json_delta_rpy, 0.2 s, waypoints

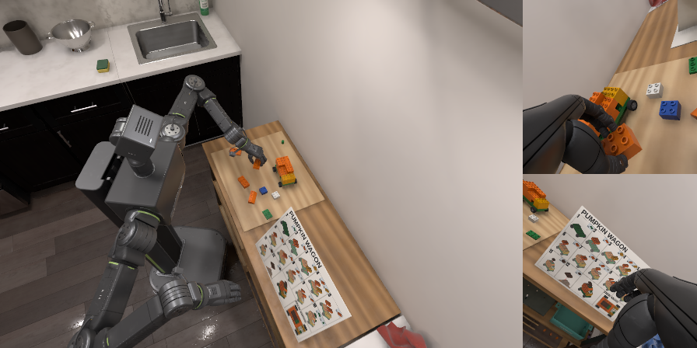R 360 -338 1152, 0 0 -100, 91 42 0, 81, tips 13 -10 103, 18 89 104, 3 90 105, -11 90 102, -24 88 86. L 404 310 939, 10 -1 -99, -99 12 -10, 27, tips 12 -19 104, 20 -59 105, 5 -59 105, -8 -34 48, -18 -35 44. Base. Camera 480 -497 2068, -4 55 -83, 99 10 2

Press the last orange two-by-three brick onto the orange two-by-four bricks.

{"right": {"position": {"x": -0.1, "y": -0.1, "z": 0.0}, "thumb": {"thumb_x": -0.1, "thumb_y": 0.1, "thumb_z": 0.0}}, "left": {"position": {"x": 94.1, "y": -5.6, "z": 20.1}, "rotation": {"roll": 0.3, "pitch": -0.5, "yaw": 20.4}, "grip": 0.16, "thumb": {"thumb_x": 1.3, "thumb_y": -11.7, "thumb_z": -2.7}, "index": {"index_x": -0.5, "index_y": 6.5, "index_z": -2.1}, "middle": {"middle_x": -0.2, "middle_y": 4.8, "middle_z": -1.5}, "ring": {"ring_x": 0.0, "ring_y": -0.1, "ring_z": -0.2}, "little": {"little_x": 0.0, "little_y": -1.0, "little_z": -1.0}}, "base": {"forward": 0.3, "left": 0.7, "turn_left": 0.0}}
